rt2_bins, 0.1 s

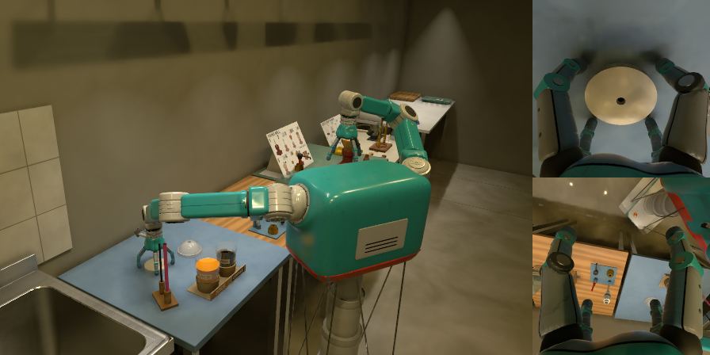R 283 -143 425, 0 0 -100, 0 100 0, 126, tips 0 -73 123, 72 0 123, 0 72 123, -72 0 123. L 449 568 13, 0 0 -100, 98 -19 -1, 107, tips 0 60 123, 60 0 123, 0 -60 123, -60 0 123. Base. Camera -958 837 930, 83 -43 -37, -45 -89 4

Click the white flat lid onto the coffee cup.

0 128 128 128 128 128 128 0 128 128 128 128 128 128 128 128 128 128 128 128 128 128 128 128 128 128 44 128 125 128 126 128 128 128 130 128 130 128 128 128 128 128
